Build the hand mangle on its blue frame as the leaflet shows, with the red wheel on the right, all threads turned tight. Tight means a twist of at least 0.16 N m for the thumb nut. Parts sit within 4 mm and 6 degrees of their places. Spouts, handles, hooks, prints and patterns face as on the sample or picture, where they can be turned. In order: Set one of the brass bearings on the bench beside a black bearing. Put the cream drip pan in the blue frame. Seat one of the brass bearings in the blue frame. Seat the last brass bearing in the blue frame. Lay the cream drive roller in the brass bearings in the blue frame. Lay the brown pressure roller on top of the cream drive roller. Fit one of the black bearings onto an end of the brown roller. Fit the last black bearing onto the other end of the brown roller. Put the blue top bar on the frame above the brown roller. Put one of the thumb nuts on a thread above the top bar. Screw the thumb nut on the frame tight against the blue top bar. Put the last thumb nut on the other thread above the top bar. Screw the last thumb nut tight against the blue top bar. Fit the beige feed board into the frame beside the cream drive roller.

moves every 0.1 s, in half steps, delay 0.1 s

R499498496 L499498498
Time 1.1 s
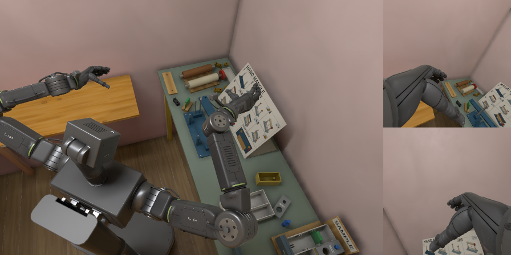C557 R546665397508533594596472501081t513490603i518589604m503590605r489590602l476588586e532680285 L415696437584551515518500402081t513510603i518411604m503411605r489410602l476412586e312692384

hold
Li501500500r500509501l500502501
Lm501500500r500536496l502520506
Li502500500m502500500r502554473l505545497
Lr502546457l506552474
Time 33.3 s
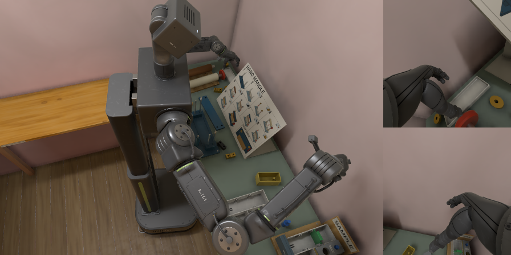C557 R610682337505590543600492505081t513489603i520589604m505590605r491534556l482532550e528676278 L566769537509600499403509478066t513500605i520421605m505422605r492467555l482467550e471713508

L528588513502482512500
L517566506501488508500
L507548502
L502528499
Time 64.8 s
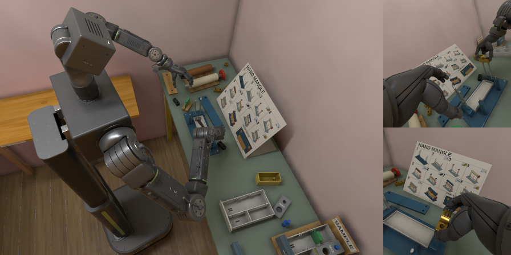C557 R532757410486590541595501530045t513508605i520565605m505565605r492536547l481536542e501723310 L494739469525590466405530508072t513503604i520419606m505418606r492466555l482467550e393677496

R499558496
R497574497
R497584499e478518510
R497586499e479516512
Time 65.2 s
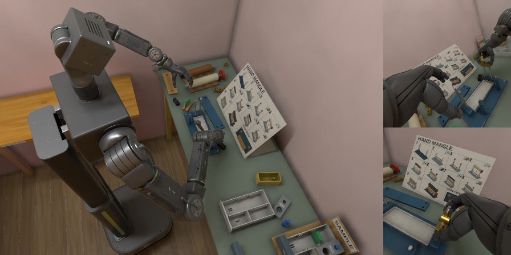C557 R532765410486590541595501530045t513508605i520565605m505565605r492536547l481536542e498725310 L494739469525590466405530508072t513503604i520419606m505418606r492466555l482467550e393677496

R499584496e480516514
R499572496e482514513
R499558496e485512512
R497538497e491510510
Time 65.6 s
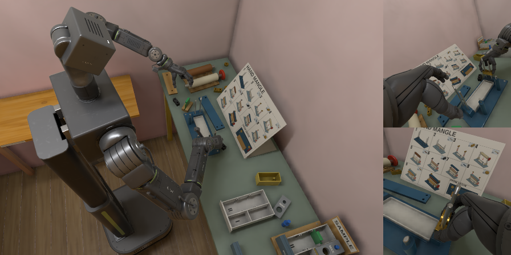C557 R532779410486590541595501530045t513508605i520565605m506565605r492536547l481536542e495728312 L494739469525590466405530508072t513503604i520419606m505418606r492466555l482467550e393676496

R497522497e494506507
R499510496e498504505
Re499500503
hold
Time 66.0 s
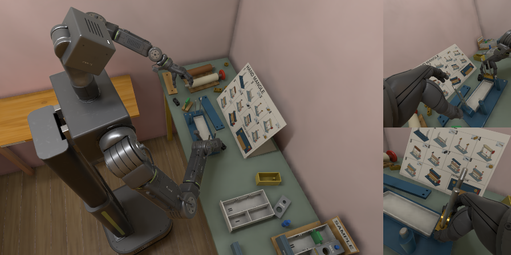C557 R531784410486590541595501530045t513508605i520565605m506565605r492536547l481536542e494729313 L494739469525590466405530508072t513503604i520419606m505418606r492466555l482467550e393676496

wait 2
R499500498t501519498i500491499m499490498
Rt500507500i500497500m500497500
Rt500499500i500501500m500501500
Rt500499500i499501500m500501500
Rt500498500i500502500m500502500
Rt500498500i500502500m500502500
Rt500495500i500507500m500507500r500500501l500499501
Rt500492500i500512500m500512500r500498503l501498502
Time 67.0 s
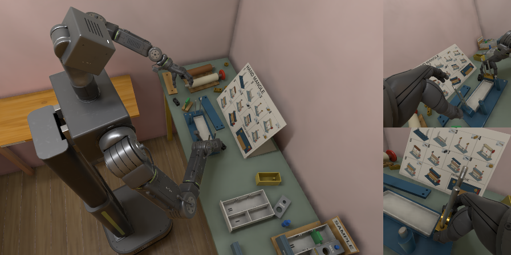C557 R532785410486590541595501530050t513505605i520567606m505567606r492536547l481536542e493729313 L494739469525590466405530508072t513503604i520419606m505418606r492466555l482467550e393676496

Rt500494500r500499505l501498504
Rt500499500r500499503l501499505
R499498498r500500502l500499504
R500492496r500500502l500500503
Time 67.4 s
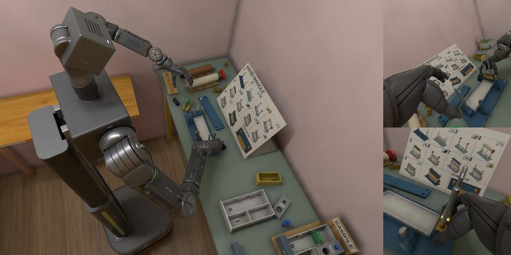C557 R531785410486590541595501530068t513498605i520579606m505578606r492534551l482533546e493729313 L493739469525590466405530508072t513503604i520419606m505418606r492466555l482467550e393676496

R502484493
R502474489501498497500
R502464484501494497500r500500502l500500501
R504452481500488496500
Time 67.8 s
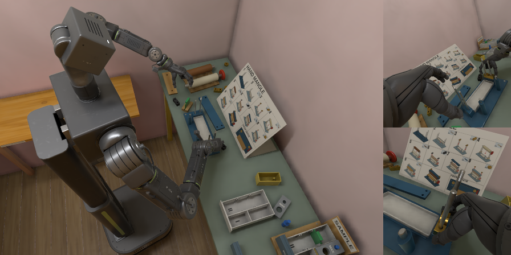C557 R532783409487590541595500530067t513500605i520579606m505579606r492534553l482533549e494729312 L494739469525590466405530508072t513503604i520419606m505418606r492466555l482467550e393676496

R504442481500480494500
R503438486501472491500r500500501
R502436489501464491500
R503436490502458489500
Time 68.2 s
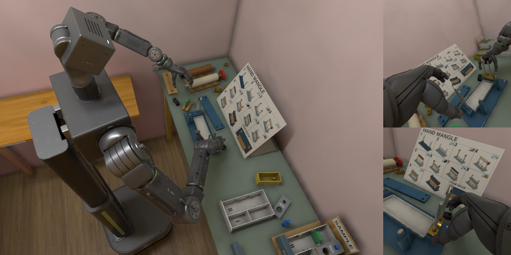C557 R532775407486590540592497539067t513500605i520579606m505579606r492534555l482533550e498725307 L493739469525590466405530508072t513503604i520419606m505418606r492466555l482467550e393676496

R500436494502454489500e558434472
R500436496504452488500
R500436496504450488500
R500436496506450487500
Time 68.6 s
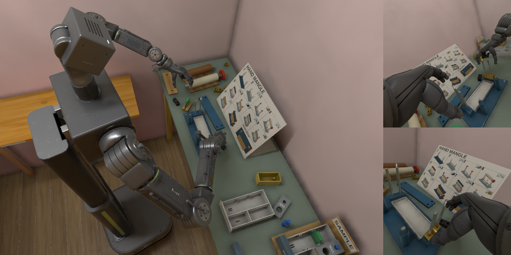C557 R533765406482591537580491560067t513500605i520579606m505579606r492534555l482533550e506715302 L494739469525590466405530508072t513503604i520419606m505418606r492466555l482467550e393676496

R500438496506450487500
R500438494506450489500
R500440494509450490500
R500440489509450490500
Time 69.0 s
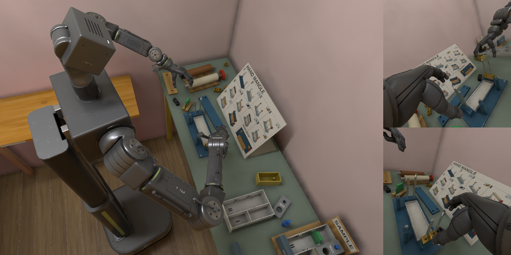C557 R533755406479592534559484579067t513500605i520579606m505579606r492534555l482533550e514704300 L494739469525590466405530508072t513503604i520419606m505418606r492466555l482467550e393676496

R502442484511450489500
R502444478512452491500
R500448477512454491500
R498454477511460494500
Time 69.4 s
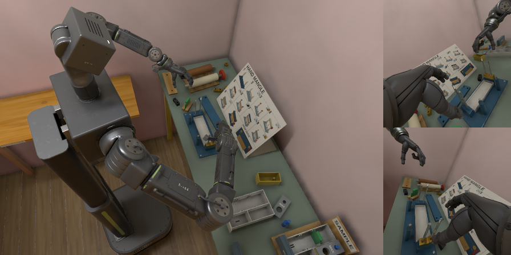C557 R533746403475591532535478591067t513500605i520579606m505579606r492534555l482533550e519693298 L494739469525590466405530508072t513503604i520419606m505418606r492466555l482467550e393676496

R496462478511464496500
R497470482507472497500
R498478488506480498500
R499488492
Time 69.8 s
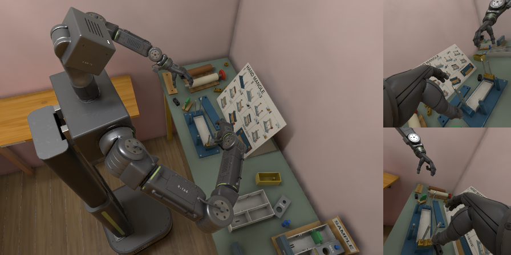C557 R533740400471590532515472595067t513500605i520579606m505579606r492534555l482533550e518692296 L494738469525590466405530508072t513503604i520419606m505418606r492466555l482467550e393676496

hold
hold
hold
R497498499
